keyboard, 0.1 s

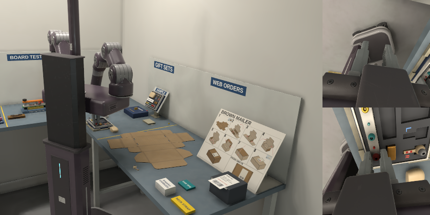R -411 697 1863, 1 100 0, 85 -1 52, 18. L -649 646 1873, 0 100 -1, 85 0 52, 30. Base. Camera 742, 1 29 96, 100 -4 0

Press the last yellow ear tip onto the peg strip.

R> r3 L> d3 r1 w2 e1
